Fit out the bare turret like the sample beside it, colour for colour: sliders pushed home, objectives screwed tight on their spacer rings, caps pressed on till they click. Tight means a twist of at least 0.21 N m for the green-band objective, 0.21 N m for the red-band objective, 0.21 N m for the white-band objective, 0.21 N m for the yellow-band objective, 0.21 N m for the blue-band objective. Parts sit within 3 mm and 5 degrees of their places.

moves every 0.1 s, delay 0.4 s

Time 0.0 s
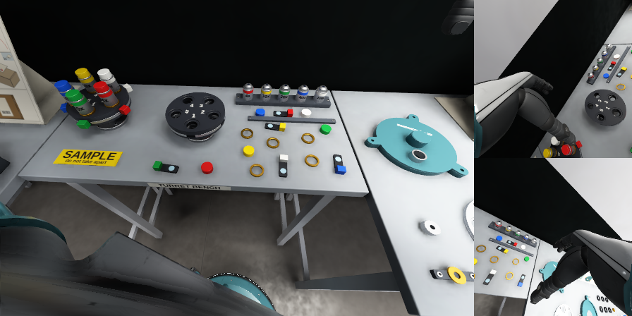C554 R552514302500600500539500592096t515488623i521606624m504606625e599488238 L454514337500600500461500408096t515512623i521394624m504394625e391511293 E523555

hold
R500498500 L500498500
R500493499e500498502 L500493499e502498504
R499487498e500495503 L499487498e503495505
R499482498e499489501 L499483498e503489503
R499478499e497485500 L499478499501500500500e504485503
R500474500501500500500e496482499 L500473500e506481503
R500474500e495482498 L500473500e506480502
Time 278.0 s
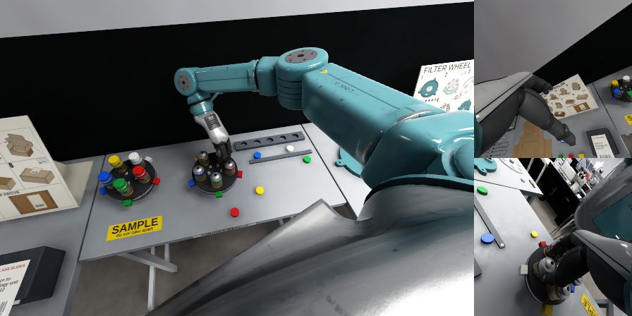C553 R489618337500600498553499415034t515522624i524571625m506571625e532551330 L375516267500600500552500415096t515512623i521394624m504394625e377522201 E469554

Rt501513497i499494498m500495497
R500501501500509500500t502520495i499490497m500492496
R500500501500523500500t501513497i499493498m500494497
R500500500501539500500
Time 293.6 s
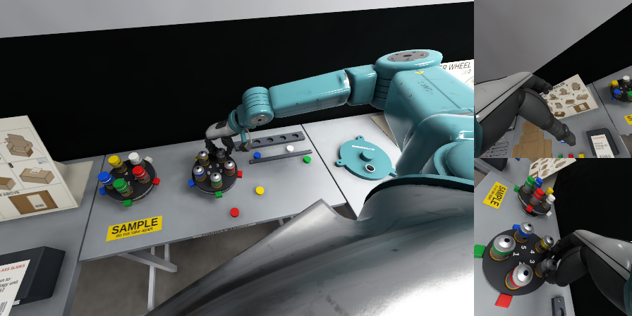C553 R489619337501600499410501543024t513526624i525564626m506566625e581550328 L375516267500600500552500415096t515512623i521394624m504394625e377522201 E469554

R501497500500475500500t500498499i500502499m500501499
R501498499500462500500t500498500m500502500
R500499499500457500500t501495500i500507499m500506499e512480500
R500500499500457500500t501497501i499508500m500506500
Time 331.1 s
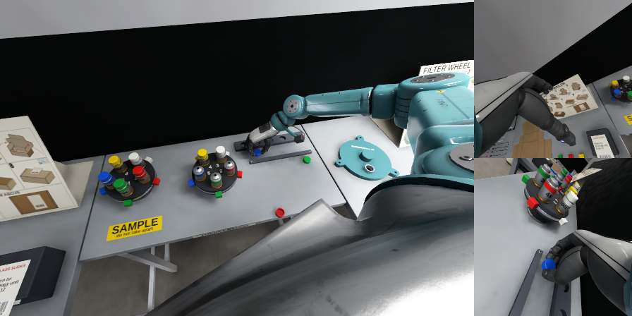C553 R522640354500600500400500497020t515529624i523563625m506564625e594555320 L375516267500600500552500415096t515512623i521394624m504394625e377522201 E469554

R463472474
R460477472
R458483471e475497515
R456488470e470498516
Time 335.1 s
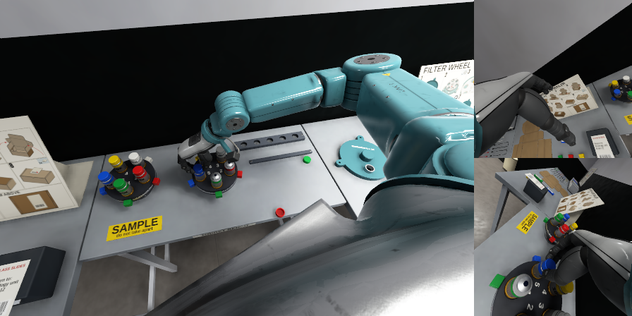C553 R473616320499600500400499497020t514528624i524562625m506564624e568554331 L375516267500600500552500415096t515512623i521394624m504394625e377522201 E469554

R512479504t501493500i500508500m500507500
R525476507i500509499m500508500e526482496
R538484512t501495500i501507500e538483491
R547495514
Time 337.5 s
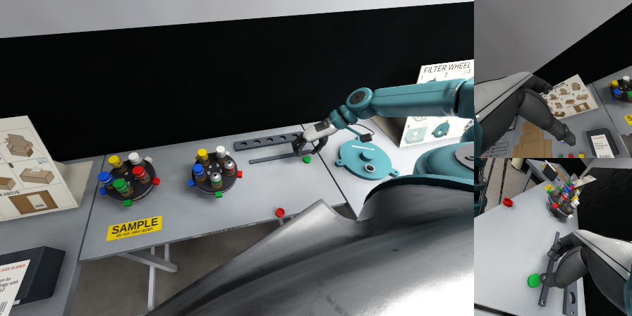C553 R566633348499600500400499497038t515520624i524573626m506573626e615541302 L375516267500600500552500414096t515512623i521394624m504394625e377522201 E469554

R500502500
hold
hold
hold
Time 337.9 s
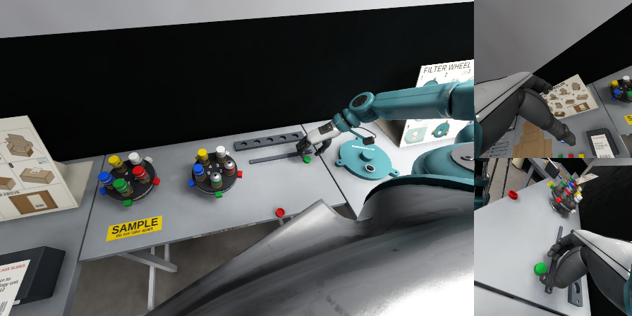C553 R570637350499600500400499497038t515520624i524573626m506573626e614543304 L375516267500600500552500415096t515512623i521394624m504394625e377522201 E469554

hold
R500507499
R500513499t500502501i500497500m500497500
R500516499t500504501i500494500m500494500
R500515500t500505500
R500510500t500506500i500494500m500494500
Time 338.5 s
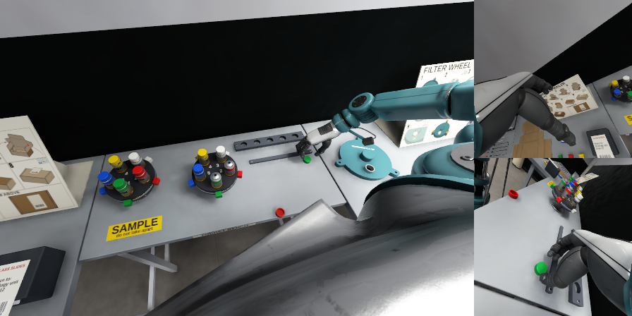C553 R570637350500600500400500497038t515520624i524573626m506573626e614543304 L375516267500600500552500414096t515512623i521394624m504394625e377522201 E469554

Rt500506500i500494500m500494500
Rt500505500i500494500m500494500
Rt500501500i500499500m500494500
Rt501509498i499496499m500497498
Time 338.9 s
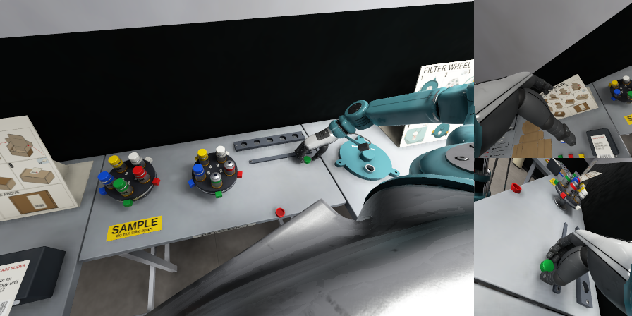C553 R570644349500600500400500496029t515524625i524568626m506568626e612546306 L375516267500600500552500414096t515512623i521394624m504394625e377522201 E469554

Rt502517495i498493497m500494496
Rt502524492i498490496m500491495
Rt502522493
Ri498489497m499490496
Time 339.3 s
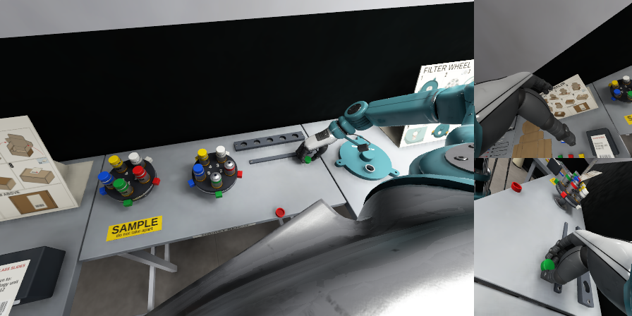C553 R570644349500600500400500497023t515525625i524564626m506563626e611546306 L375516267500600500552500414096t515512623i521394624m504394625e377522201 E469554

hold
R500499500t501521493
R500494500
R497488499500501500500
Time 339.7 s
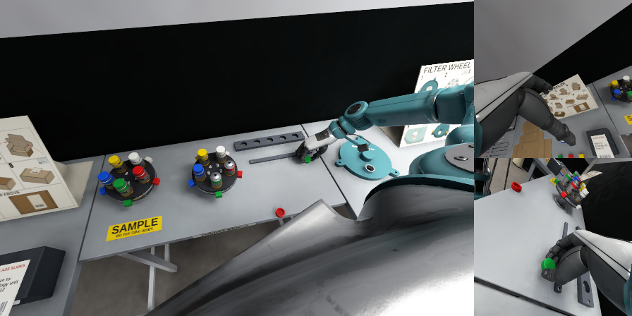C553 R570644349500600500400500497020t516529624i524564625m507563625e611546306 L375516267500600500552500415096t515512623i521394624m504394625e377522201 E469554

R484480497500506500500
R470475494500511500500
R460473491499515499500
R456473490499517500500
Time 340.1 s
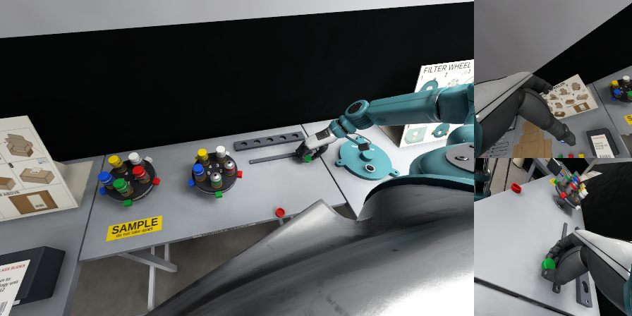C553 R570643349500600500400500496020t515529624i524564626m506563625e612546306 L375516267500600500552500415096t515512623i521394624m504394625e377522201 E469554

R456476490500517501500
R459479490500516501500
R461481490500515500500
R462482490500515500500
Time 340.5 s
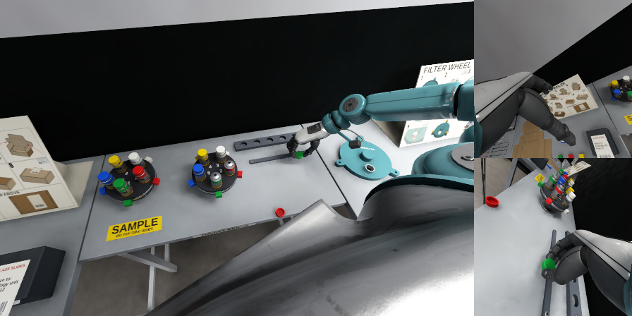C553 R557632346501600500401501514020t515529624i524564626m506563625e615541302 L375516267500600500552500415096t515512623i521394624m504394625e377522201 E469554

R461482490500515501500
R458481489500517501500
R454480487500519500500e479508525
R451480486500520500500t500520493i499488496
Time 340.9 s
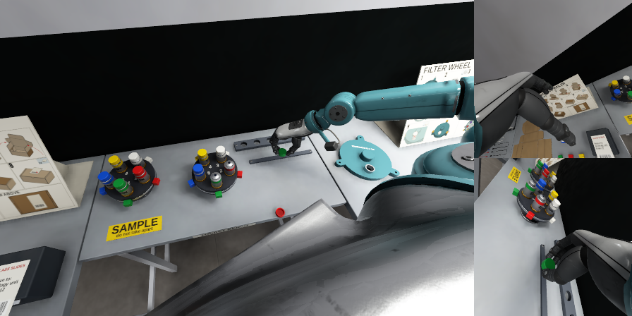C553 R541624342501600500406501534020t515529624i524564626m506563625e616540301 L375516267500600500552500415096t515512623i521394624m504394625e377522201 E469554

R450479486500520501500
R451482482500521501500
R451484480500521500500
R452488476500521500500
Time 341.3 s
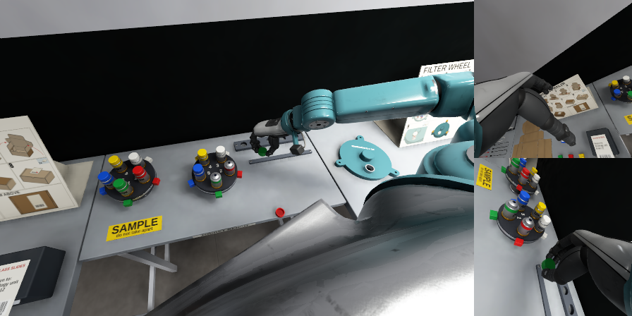C553 R520615336501600500419501558020t515529624i524564626m506563625e610544308 L375516267500600500552500415096t515512623i521394624m504394625e376522201 E469554

R455492473500521500500e423516526
R466501471500518500500
R478510472500514499500
R491513478500508499500
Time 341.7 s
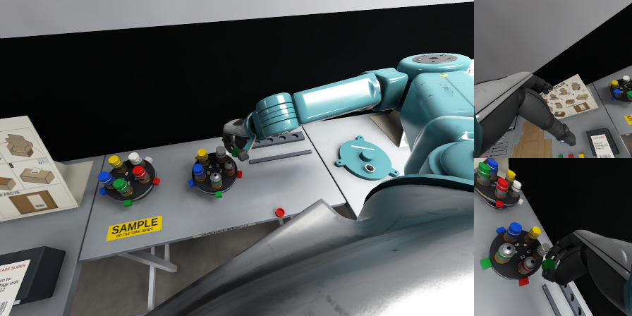C553 R499607328500600500440500580019t514529624i525563625m506563625e589550324 L375516267500600500552500415096t515512623i521394624m504394625e376522201 E469554

R499510487500503500500
R502506494
R502504497
hold
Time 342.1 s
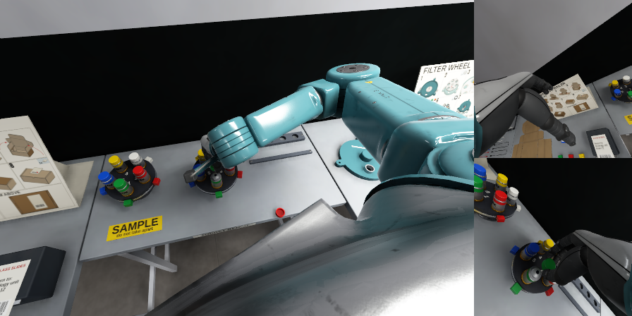C553 R486609316500600499461501592019t514529624i525563625m506563625e561558331 L375516267500600500552500415096t515512623i521394624m504394625e377522201 E469554

hold
hold
hold
hold
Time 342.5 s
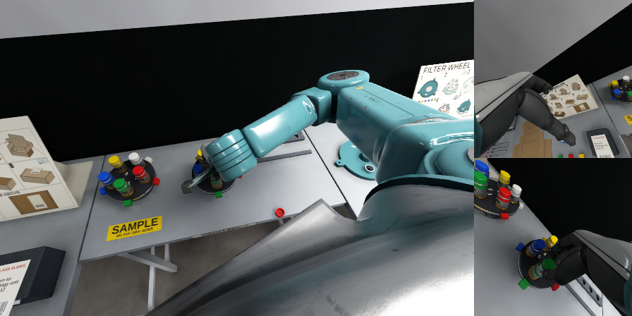C553 R486611314500600500462500593019t514529624i525563625m506563625e558561330 L375516267500600500552500414096t515512623i521394624m504394625e377522201 E469554

R500503500t503524492i497487496m500488496
R500506501500501500500t504533487i496483494m500484493
R501508501t505534485i496482493m500483492
R500508500t505535485i497481493
R500508500500500501500m499483492
R500507500
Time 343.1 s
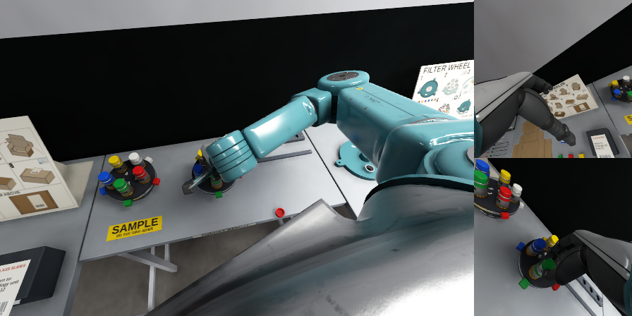C553 R486612314500600500462500593019t514529624i525563625m506563625e558562330 L375516267500600500552500415096t515512623i521394624m504394625e377522201 E469554

R500507500
R500508500
R501509500
R501511500
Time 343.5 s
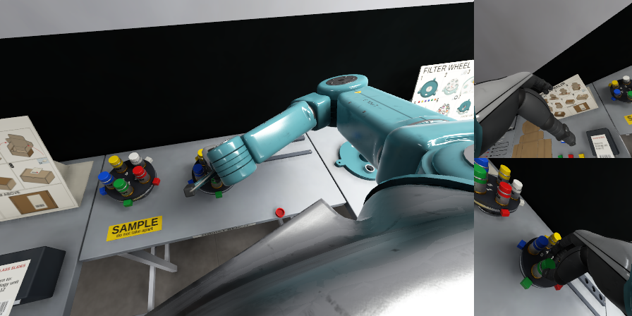C553 R487615314499600499463500593018t514529624i525562625m506563625e559563329 L375516267500600500552500415096t515512623i521394624m504394625e377522201 E469554

R501512500
R501510499
R501506499
R501502499e499497501
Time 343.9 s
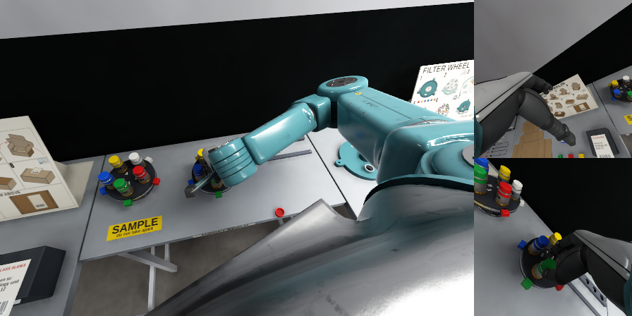C553 R486616315498600500463499593018t514529624i525561625m506562624e559564329 L375516267500600500552500414096t515512623i521394624m504394625e376522201 E469554

R501501499
hold
hold
R501501499t502519494i498491497m500491497
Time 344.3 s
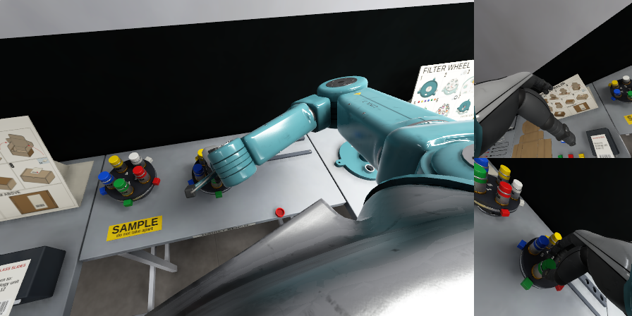C553 R486616315499600500463499593018t514528624i525561625m506562624e559564329 L375516267500600500552500415096t515512623i521394624m504394625e376522201 E469554

R501500500t500499500i500499500m500499500
Ri500501500m500501500
R501498499i500499500m500500499
R501493499t500501500i500500499m500501500
R502487501500499500500t500499500i499500500
R510481510500493500500t500494500i499507499m500507500
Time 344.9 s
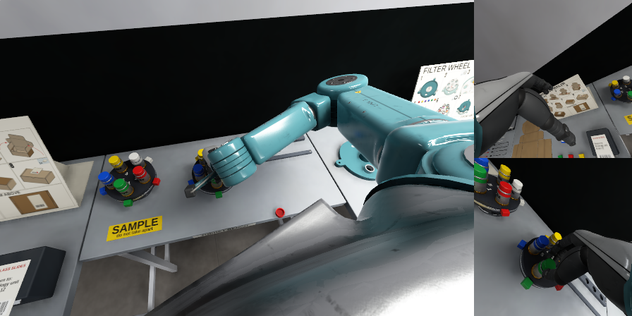C553 R487616314499600500463500593020t514528624i525562625m506563625e559563329 L375516267500600500552500415096t515512623i521394624m504394625e377522201 E469554

R521479521500486500500t500489500i499514500m500513500
R530482528500481500500t501488500i499515500m500514500
R536485531500478499500t501492500i499509500m500508500
R539488531500477499500t501497500
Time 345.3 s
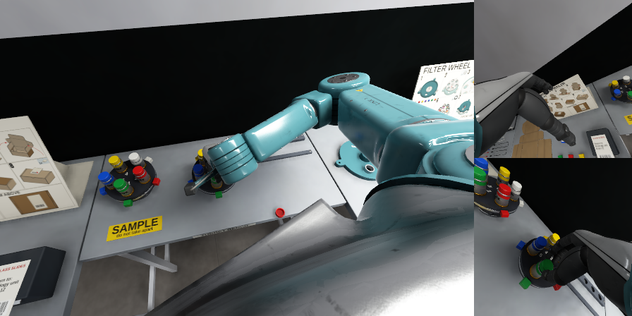C553 R487613314499600499462500593023t514526624i525564625m506565625e559562330 L375516267500600500552500415096t515512623i521394624m504394625e377522200 E469554

R542491527500477500500
R545496521500477500500
R546500513500478500500
R538505502501484501500
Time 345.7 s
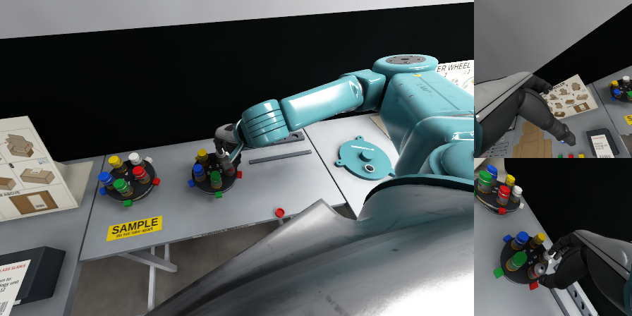C553 R497606323500600499443500582047t515516624i524578625m506578625e584551326 L375516267500600500552500414096t515512623i521394624m504394625e376522200 E469554

R528508493501490501500
R517508490
R509505492
R504503495
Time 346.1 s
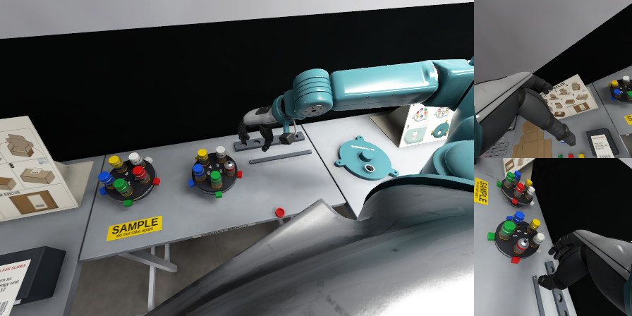C553 R518603334501600499417501555050t515514624i524579625m506579625e609542310 L375516267500600500552500414096t515512623i521394624m504394625e376522200 E469554

R501502497
hold
hold
hold
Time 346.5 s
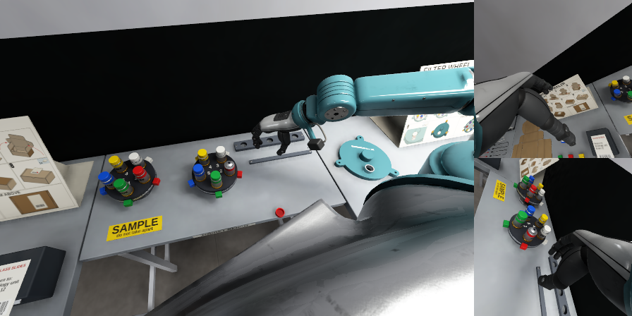C553 R526606331500600500412500548050t515514624i524579625m506579625e616539302 L375516267500600500552500415096t515512623i521394624m504394625e377522201 E469554

Rt500499500i500501500
R500500500500499500500t500494501i498508501m500491497
Rt500484501i495516501m499472479
Rt500478499i495522499m500466460
Rt500480498i494516498m500478460
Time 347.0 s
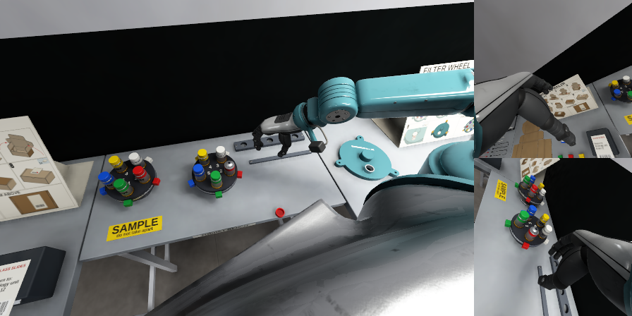C553 R527606330500600500412500548050t515514624i524579625m506579625e616539301 L375516267500600500552500415096t515512623i521394624m504394625e377522201 E469554

Ri496510497m501491474
Rm501499488
Rm501499494
Rm500500496
